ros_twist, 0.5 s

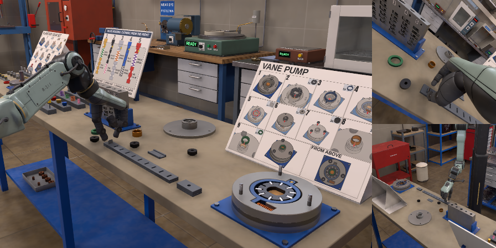R 222 458 43, 1 -1 -100, 66 75 0, 9, tips 19 36 149, 21 76 150, 8 52 89, -13 48 79. Base. Camera 622 -575 430, -14 94 -31, 99 15 0

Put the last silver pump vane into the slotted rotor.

twist: {linear: {x: -0.004, y: 0.004, z: -0.025}, angular: {x: 0.00, y: 0.00, z: 0.01}}
gripper: {position: 0.009}
thumb: {thumb_x: 0.001, thumb_y: 0.002, thumb_z: 0.000}
index: {index_x: 0.000, index_y: 0.000, index_z: 0.000}
middle: {middle_x: 0.000, middle_y: 0.000, middle_z: 0.000}
ring: {ring_x: 0.000, ring_y: 0.000, ring_z: 0.000}
cmd_vel: {linear: {x: 0.000, y: 0.000}, angular: {z: 0.000}}
